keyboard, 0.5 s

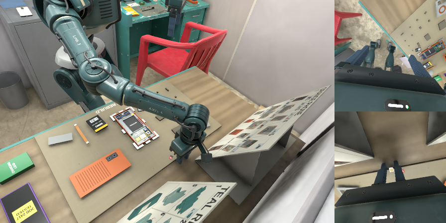R 126 596 357, 0 100 1, -76 0 -65, 21. L 70 341 794, 0 100 0, -25 0 -97, 110. Base. Camera 614, 9 72 69, 99 -12 0

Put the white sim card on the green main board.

R> x10
